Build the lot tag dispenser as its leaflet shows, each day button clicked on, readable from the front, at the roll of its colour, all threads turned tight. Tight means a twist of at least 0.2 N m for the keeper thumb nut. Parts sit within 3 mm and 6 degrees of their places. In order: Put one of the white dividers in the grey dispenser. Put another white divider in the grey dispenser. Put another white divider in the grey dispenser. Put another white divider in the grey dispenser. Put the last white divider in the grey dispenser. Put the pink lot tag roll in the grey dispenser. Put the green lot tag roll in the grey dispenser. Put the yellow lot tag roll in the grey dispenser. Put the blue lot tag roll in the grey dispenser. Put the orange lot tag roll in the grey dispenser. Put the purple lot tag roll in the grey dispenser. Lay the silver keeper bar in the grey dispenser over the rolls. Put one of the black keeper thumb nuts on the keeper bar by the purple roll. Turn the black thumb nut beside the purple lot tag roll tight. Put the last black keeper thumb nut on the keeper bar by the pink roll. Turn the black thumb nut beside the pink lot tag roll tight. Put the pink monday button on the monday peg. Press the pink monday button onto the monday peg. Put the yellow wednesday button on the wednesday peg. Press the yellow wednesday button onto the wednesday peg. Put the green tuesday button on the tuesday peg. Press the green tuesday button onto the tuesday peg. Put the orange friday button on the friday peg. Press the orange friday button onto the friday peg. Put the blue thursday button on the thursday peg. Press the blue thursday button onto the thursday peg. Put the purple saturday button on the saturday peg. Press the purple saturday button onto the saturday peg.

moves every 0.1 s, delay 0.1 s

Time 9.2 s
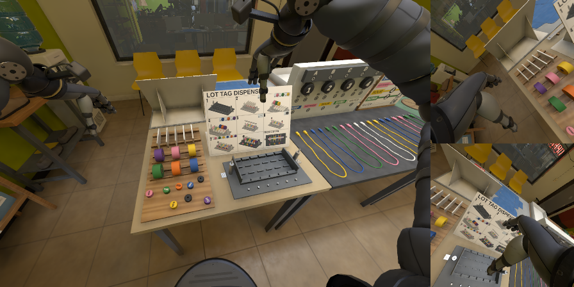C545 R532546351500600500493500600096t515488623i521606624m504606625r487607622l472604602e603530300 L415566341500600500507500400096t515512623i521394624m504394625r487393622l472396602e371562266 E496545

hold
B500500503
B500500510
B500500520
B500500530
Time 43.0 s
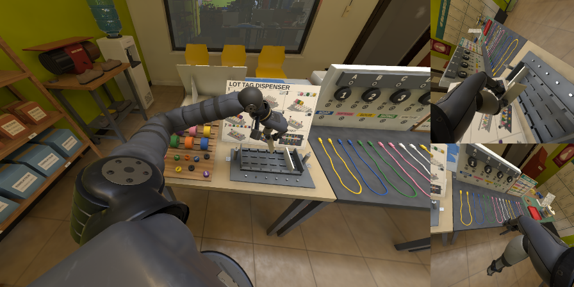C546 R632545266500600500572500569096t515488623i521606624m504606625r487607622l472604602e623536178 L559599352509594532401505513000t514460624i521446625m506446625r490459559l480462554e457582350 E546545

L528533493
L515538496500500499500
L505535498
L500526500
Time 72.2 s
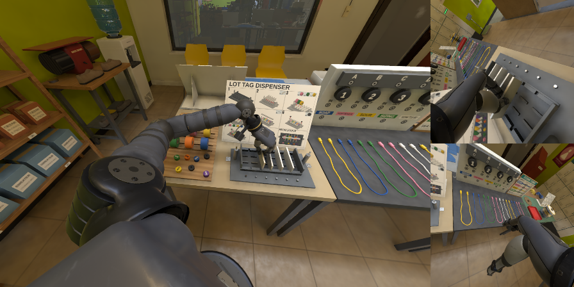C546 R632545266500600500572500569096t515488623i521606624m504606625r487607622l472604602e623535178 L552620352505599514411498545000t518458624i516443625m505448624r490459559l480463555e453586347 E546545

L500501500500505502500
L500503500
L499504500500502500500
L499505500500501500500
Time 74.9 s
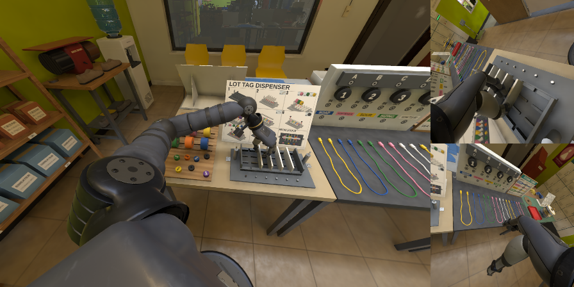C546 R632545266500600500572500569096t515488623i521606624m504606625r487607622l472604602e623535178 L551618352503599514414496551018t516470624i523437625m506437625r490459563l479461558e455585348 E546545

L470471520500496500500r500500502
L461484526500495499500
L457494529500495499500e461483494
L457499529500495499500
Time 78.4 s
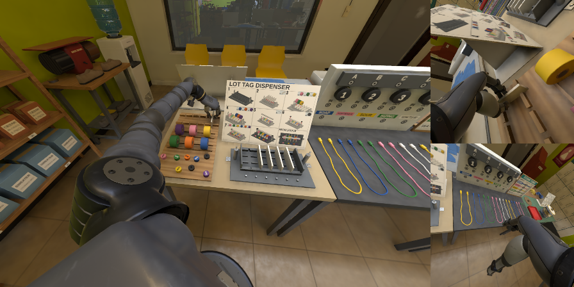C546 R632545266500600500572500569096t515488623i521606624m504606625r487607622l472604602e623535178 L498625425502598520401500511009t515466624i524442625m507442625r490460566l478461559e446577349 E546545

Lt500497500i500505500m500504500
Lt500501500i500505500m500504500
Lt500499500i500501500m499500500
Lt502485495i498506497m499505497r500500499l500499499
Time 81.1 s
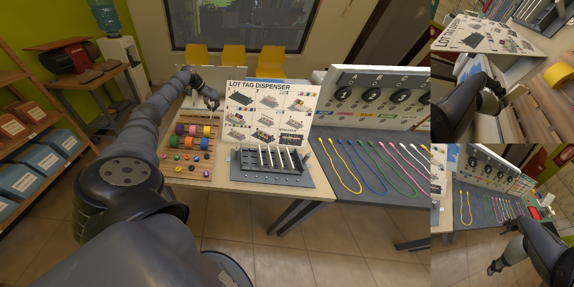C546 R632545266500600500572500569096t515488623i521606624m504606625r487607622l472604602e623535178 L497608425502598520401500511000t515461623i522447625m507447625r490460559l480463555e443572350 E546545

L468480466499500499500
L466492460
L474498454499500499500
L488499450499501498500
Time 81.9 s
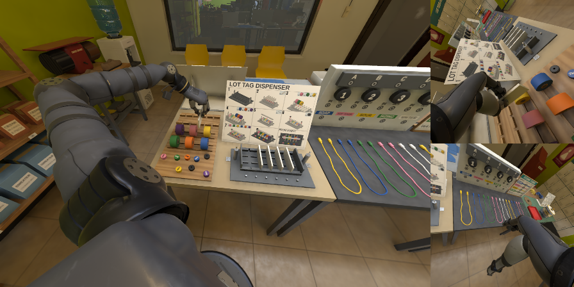C546 R632545266500600500572500569096t515488623i521606624m504606625r487607622l472604602e623536179 L486598391504598519401502512000t515461623i522447625m507447625r490460559l480463555e408544330 E546545

L542500467499500498500
L544500468
R500500500 L545500470
L546500471499500499500
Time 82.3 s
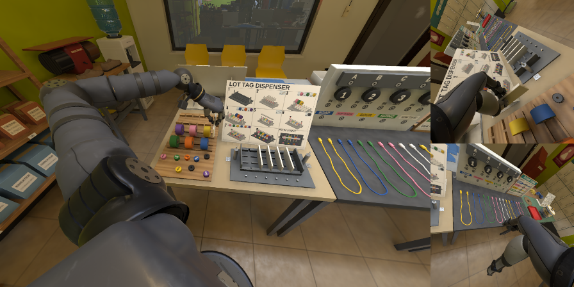C546 R632545266500600500572500569096t515488623i521606624m504606625r487607622l472604602e623536178 L504598376506598518401504512000t515461623i522447625m507447625r490460559l480463555e410548333 E546545

L547500472499500498500e530547520
R500500500 L547500472e536544519
L547502471e540538518
L545508471499500499500
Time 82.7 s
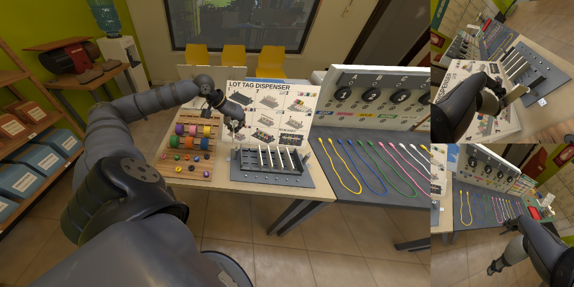C546 R632545266500600500572500569096t515488623i521606624m504606625r487607622l472604602e623536178 L524599363507598517401505512000t515461623i522447625m507447625r490460559l480463555e422568341 E546545

L537520476
L527533482
L515537490
L506535496
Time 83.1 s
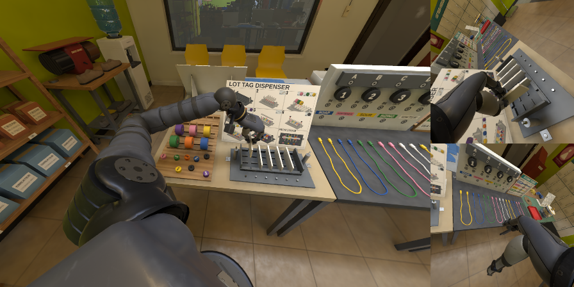C546 R632545266500600500572500569096t515488623i521606624m504606625r487607622l472604602e623535178 L539607353507598516401506512000t515461623i522447625m507447625r490460559l480463555e436580345 E546545

L501527499
L499519500
L499509500
L500503500
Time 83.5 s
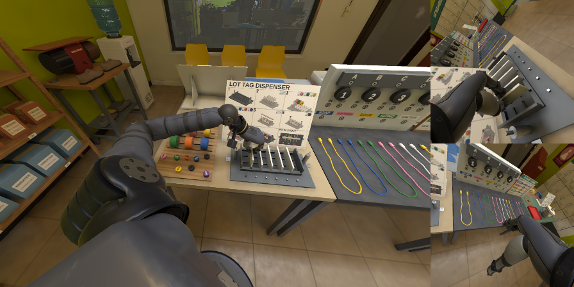C546 R632545266500600500572500569096t515488623i521606624m504606625r487607622l472604602e623535178 L541619352508598516401506512000t515461623i522447625m507447625r490460559l480463555e436585343 E546545

hold
hold
hold
L500500499501500500500
L500502499503501501500
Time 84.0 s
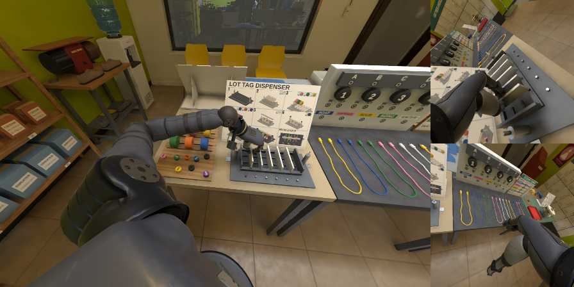C546 R632545266500600500572500569096t515488623i521606624m504606625r487607622l472604602e623535178 L541619352508598516401506512000t515461623i522447625m507447625r490460559l480463555e436585343 E546545

L501504499
L501504500
L500505500
L499505500
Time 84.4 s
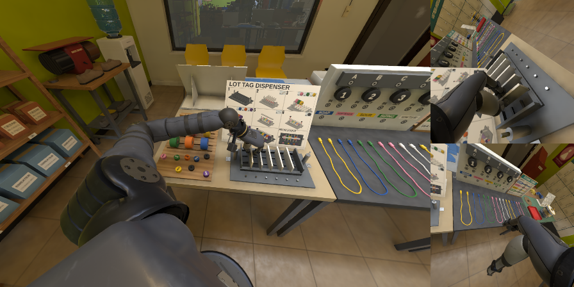C546 R632545266500600500572500569096t515488623i521606624m504606625r487607622l472604602e623535178 L542621352507598519401505513000t515461623i522447625m507447625r490460559l480463555e436586343 E546545

L500505500
L500505500
L500505500
L500504500
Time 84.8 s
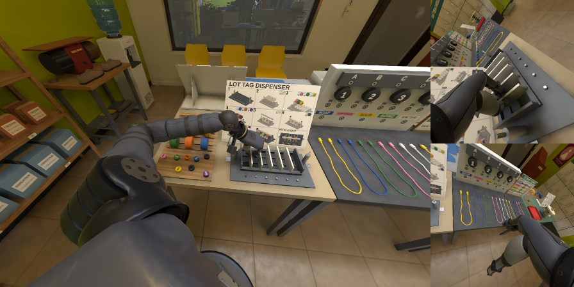C546 R632545266500600500572500569096t515488623i521606624m504606625r487607622l472604602e623535178 L541623352507598519401505513000t515461623i522447625m507447625r490460559l480463555e436586342 E546545

L500503499
hold
hold
L500500500
hold
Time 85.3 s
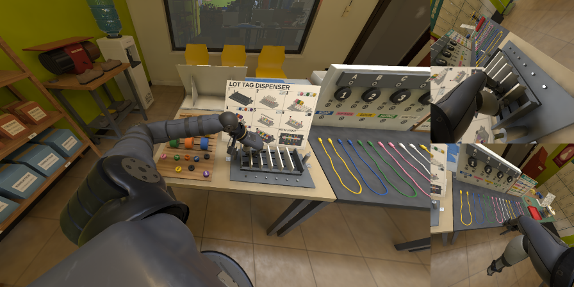C546 R632545266500600500572500569096t515488623i521606624m504606625r487607622l472604602e623535178 L542625352507598519401505513000t515461623i522447625m507447625r490460559l480463555e436587342 E546545

Lt502482493i498510496m499509496l500500501
Lt499500500i500501500m500501500l500500501
Lt500501500i500499500m500499500l501500500
Lt500502500i500497500m500497500l501500500
Lt500503499i500496499m500496499
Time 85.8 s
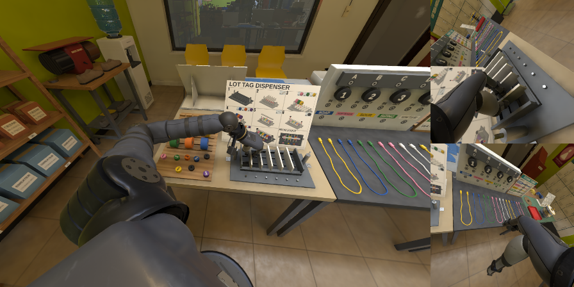C546 R632545266500600500572500569096t515488623i521606624m504606625r487607622l472604602e623536178 L542625352507598519401505513004t515464624i522445626m507445625r490460559l480463556e436587342 E546545

Lt500506500i500492500m500492500r500500502l500499501
Li501493500r500500503
Lr500500504
Lr500499503l500499501
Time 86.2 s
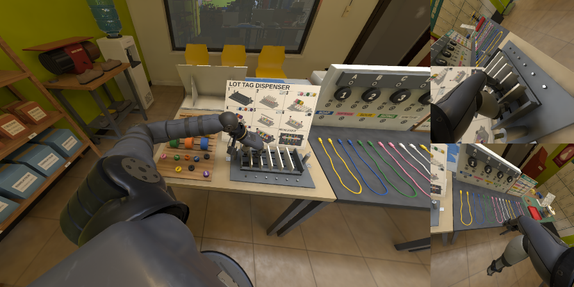C546 R632545266500600500572500569096t515488623i521606624m504606625r487607622l472604602e623535178 L542625352507598519401505513017t515469624i523437625m507437625r490460562l479463557e436587342 E546545

Li501500500r500500502
L500494500r500500502l500500501
L500485500l500500501
L500474500r500500502
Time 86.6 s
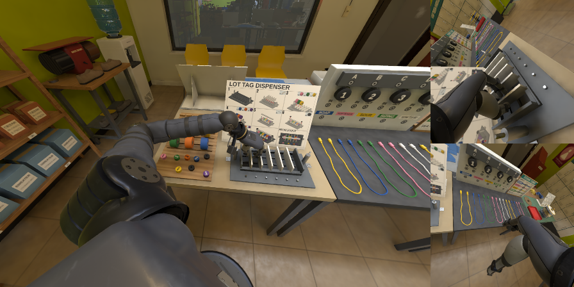C546 R632545266500600500572500569096t515488623i521606624m504606625r487607622l472604602e623535178 L542623352507598519401505513018t515470624i524437625m507437625r490460564l479462558e436586342 E546545

L499466500l500499501
L499465500
L500469500l500499501
L500474500
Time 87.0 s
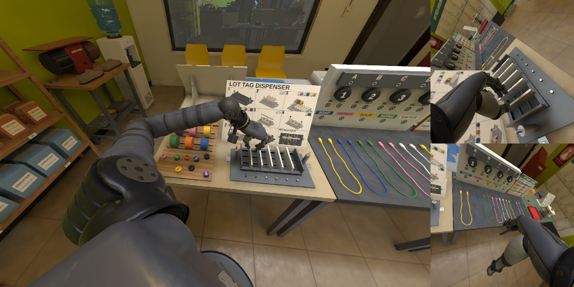C546 R632545266500600500572500569096t515488623i521606624m504606625r487607622l472604602e623536178 L541609352507598519401505513018t515470624i524437625m507437625r490459566l479461559e437583344 E546545

L500480500
L500487500
hold
hold
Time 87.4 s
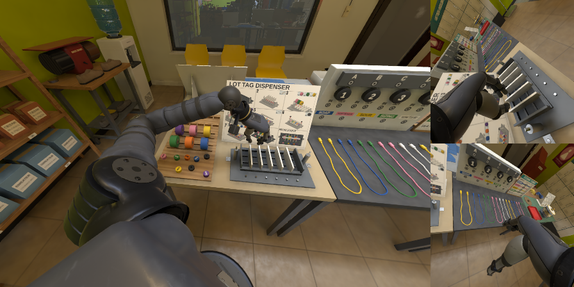C546 R632545266500600500572500569096t515488623i521606624m504606625r487607622l472604602e623535178 L541602352507598519401505513018t515470624i524437625m507437625r490459566l479461559e439580346 E546545

L500500500
hold
Lt500501501i500498501m499501500
Lt500510502i499487502m499508494
Lt499525502i496473502m498518477
Lt500534500i493465499m499517462
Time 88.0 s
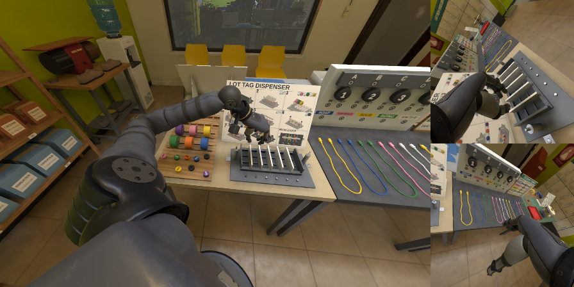C546 R632545266500600500572500569096t515488623i521606624m504606625r487607622l472604602e623535178 L541602352507598519401505513025t515475625i523429627m506442622r490459566l479461559e439580346 E546545

Lt500532497i494470496m500509461
Li495483496m501503476
hold
Lt500504499m501501494
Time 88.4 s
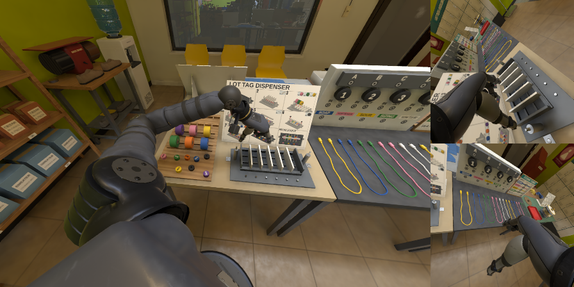C546 R632545266500600500572500569096t515488623i521606624m504606625r487607622l472604602e623535178 L541602352507598519401505513069t515510624i516395624m506456579r490459566l479461559e439580346 E546545

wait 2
Lm500500499
hold
Lt501495501i505503501m499505496r500504495l501501495
Lt503487501i506503501m499502492r500502494
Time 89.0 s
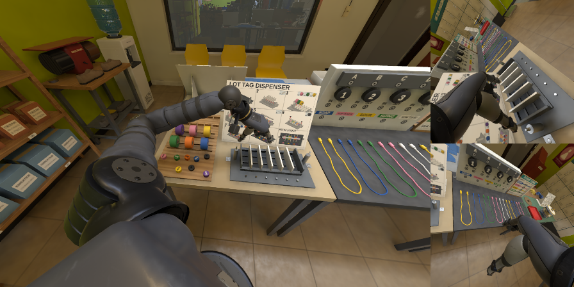C546 R632545266500600500572500569096t515488623i521606624m504606625r487607622l472604602e623535178 L541602352507598519401505513072t515512623i516394624m506457574r490459566l479461559e439580346 E546545

Lt503487501i505504501m499501492r500502494
Lt502489500i501505501m500500493
Lt501495500i500506501
Li500506500m500501498
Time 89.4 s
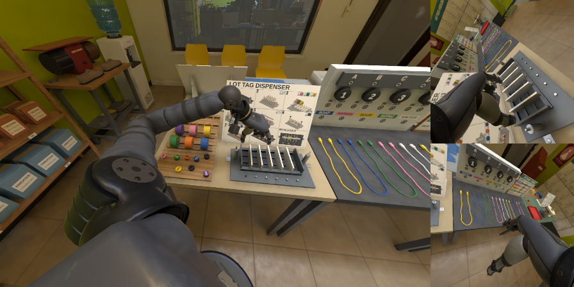C546 R632545266500600500572500569096t515488623i521606624m504606625r487607622l472604602e623535178 L541602352507598519401505513055t518499624i521399625m505459566r491462560l479462554e439580346 E546545

Li500505500
Li500505500
Li500504500
hold
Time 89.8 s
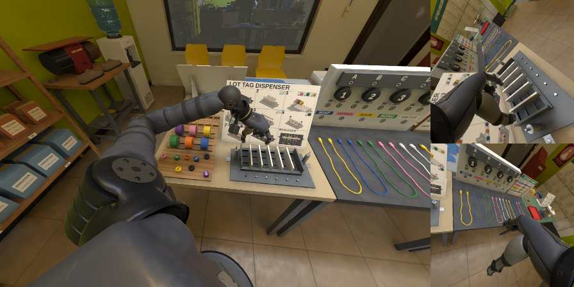C546 R632545266500600500572500569096t515488623i521606624m504606625r487607622l472604602e623535178 L541602352507598519401505513048t518496624i521407625m505460564r491462560l479462554e439580346 E546545

hold
hold
L494500504500495500500
L486501509500490500500
L479501513500486500500
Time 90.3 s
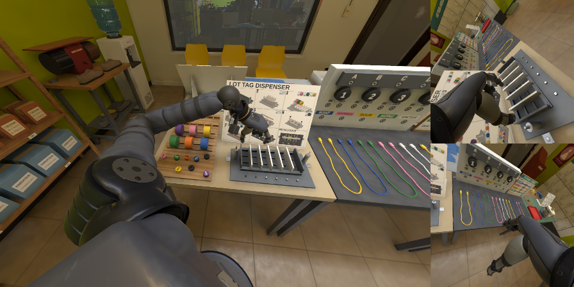C546 R632545266500600500572500569096t515488623i521606624m504606625r487607622l472604602e623535178 L540602353506598519400505508047t518496624i521409625m505460564r491462560l479462554e438580346 E546545

L476500515500483500500
L474500516500482501500
L474501516500482501500
L474501516500481501500
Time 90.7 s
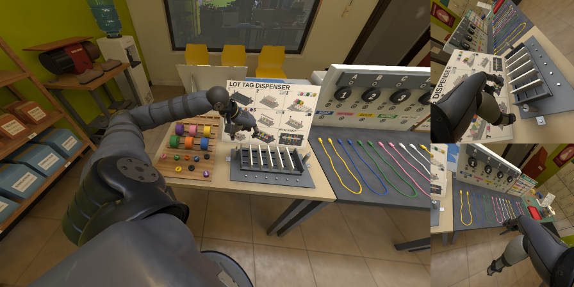C546 R632545266500600500572500569096t515488623i521606624m504606625r487607622l472604602e623535178 L529602360501598520401504483047t518496624i521409625m505460564r491462560l479462554e429574343 E546545

L474501516500481501500
L473500517500482501500
L473501517500482501500
L474501517500482501500
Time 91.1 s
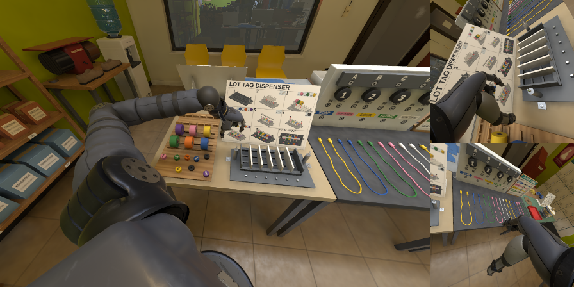C546 R632545266500600500572500569096t515488623i521606624m504606625r487607622l472604602e623535178 L518603367495598519410503457047t518496624i521409625m505460564r491462560l479462554e420566340 E546545

L474501517500482501500
L474501517500481501500
L474501517500481500500
L474501516500482500500
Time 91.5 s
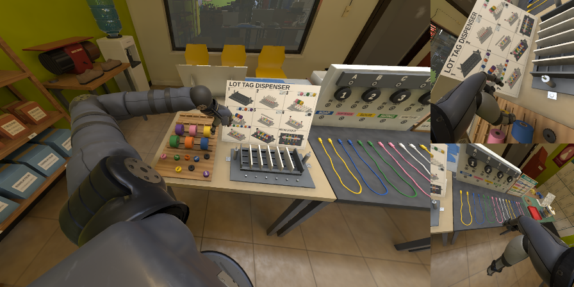C546 R632545266500600500572500569096t515488623i521606624m504606625r487607622l472604602e623535178 L506603374489598516425502434047t518496624i521409625m505460564r491462560l479462554e414558337 E546545

L473500517500482501500
L473500517499481501500
L474501517499481501500
L474501517500482501500
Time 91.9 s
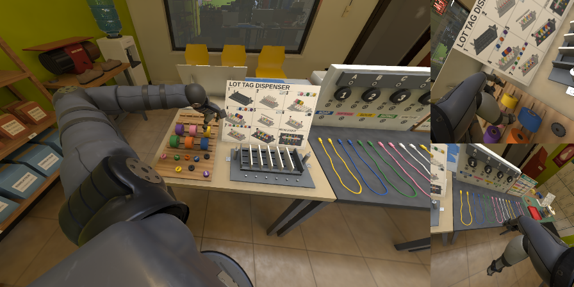C546 R632545266500600500572500569096t515488623i521606624m504606625r487607622l472604602e623536178 L495603382485598512446501416047t518496624i521409625m505460564r491462560l479462554e411551334 E546545

L473501517500482501500
L473501517500482500500
L474501517500481500500
L474502517499481501500
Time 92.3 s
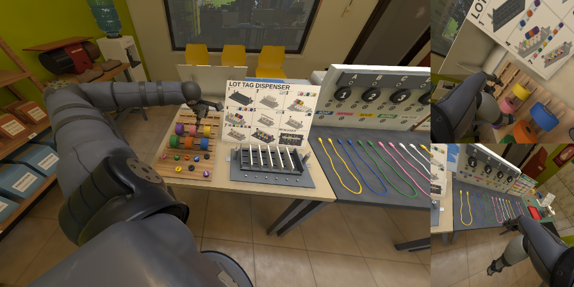C546 R632545266500600500572500569096t515488623i521606624m504606625r487607622l472604602e623536178 L483604389482598507470501404047t518496624i521409625m505460564r491462560l479462554e409547332 E546545

L475506517499482501500
L479521514500486500500
L485535509500490500500
L492539504
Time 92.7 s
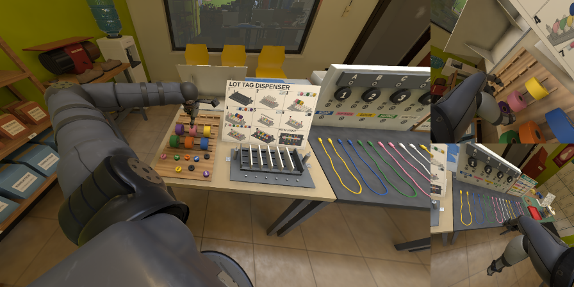C546 R632545266500600500572500569096t515488623i521606624m504606625r487607622l472604602e623535178 L473610395480598501494500400047t518496624i521409625m505460564r491462560l479462554e410548333 E546545

L498534501
L500526500
L500518500
L500509500
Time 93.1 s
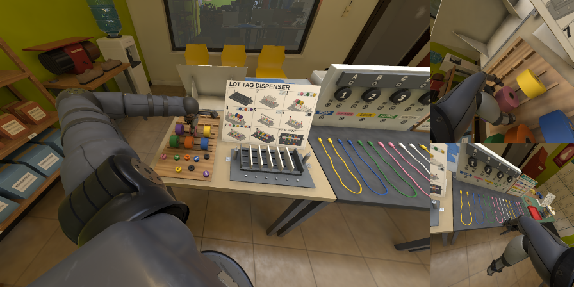C546 R632545266500600500572500569096t515488623i521606624m504606625r487607622l472604602e623535178 L472623396480598500496500400047t518496624i521409625m505460564r491462560l479462554e411553334 E546545

hold
hold
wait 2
Lt502484500i500512500
Lt502483500
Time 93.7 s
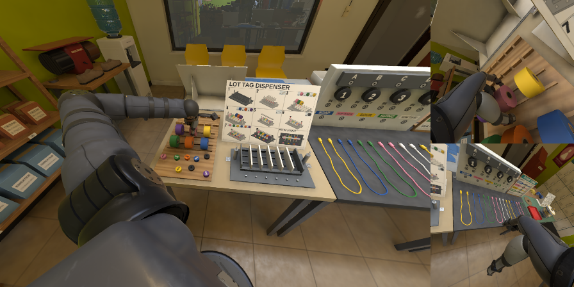C546 R632545266500600500572500569096t515488623i521606624m504606625r487607622l472604602e623535178 L472625396480598501496500400047t518496624i521409625m505460564r491462560l479462554e411554335 E546545

Li500511500
Lt500490500i500510500
Lt499486499
hold
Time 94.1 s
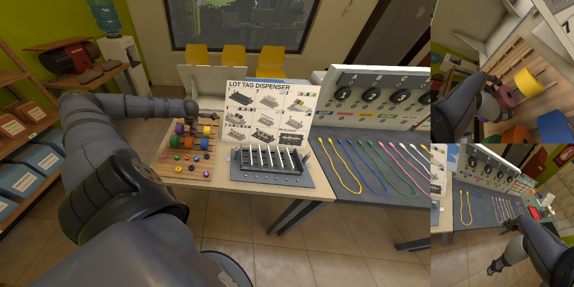C546 R632545266500600500572500569096t515488623i521606624m504606625r487607622l472604602e623535178 L472625396480598501496500400032t519486625i521418626m505460564r491462560l479462554e411554335 E546545

hold
Lt501487499
Lt502488499
hold
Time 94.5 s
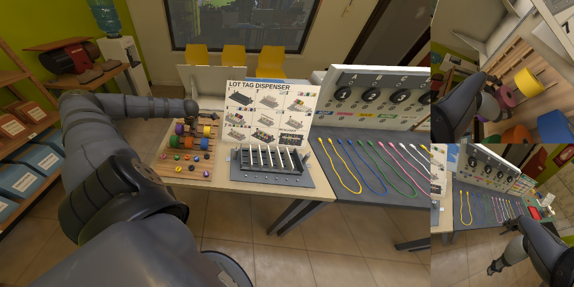C546 R632545266500600500572500569096t515488623i521606624m504606625r487607622l472604602e623536178 L472625396480598501496500400032t518485625i522417626m505460564r491462560l479462554e411554335 E546545

hold
L500499500t497492498i494505499m501497510r499497506l500499505
L500497500t497485497i495512499m501497507r499497503l500498503
L500486500t498479495i497519497m501497502r500498500l500498500
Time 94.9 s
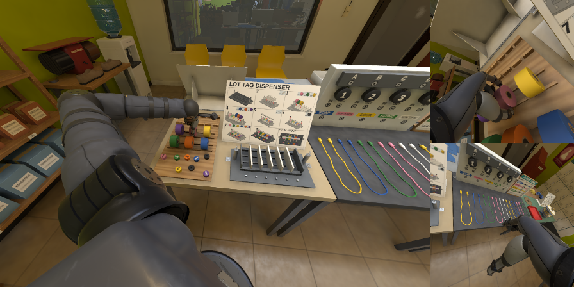C546 R632545266500600500572500569096t515488623i521606624m504606625r487607622l472604602e623535178 L472625396480598501496500400032t517484625i518416626m506459569r490461563l479462557e411554334 E546545

L501472500t500481496m500500497l501500497
L503459498i501521497m500500497r500500497l501500498
L506453496i501520498m500500497r500500497l500500498
L516457489m500500497l500500498
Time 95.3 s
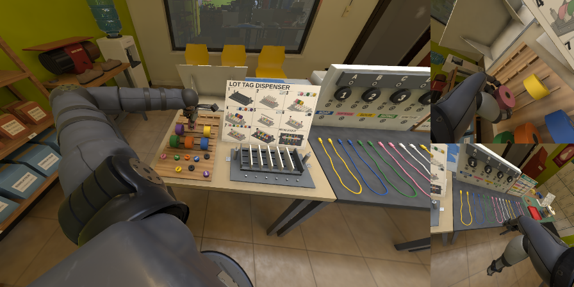C546 R632545266500600500572500569096t515488623i521606624m504606625r487607622l472604602e623535178 L473612395480598501496500400032t516484624i516417625m506457567r490460561l479460555e410550333 E546545

L527466482
L536480476m500499498r500499498l500499498
L541492473e533547521
L544499471
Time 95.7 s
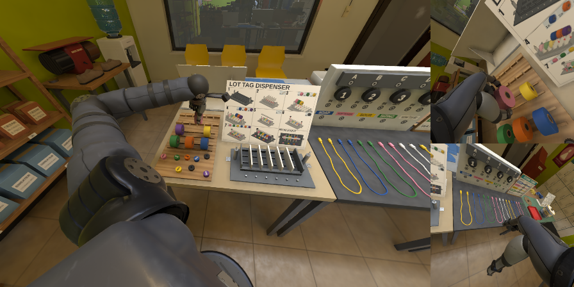C546 R632545266500600500572500569096t515488623i521606624m504606625r487607622l472604602e623535178 L485599387481598501496500400032t516483624i516417625m506457564r490460558l479460552e414558337 E546545

L544499471t500481497m500499499r499499499l500499499
L541500472e545530516
L538500474e539510515
L538500475r500499499e533486517
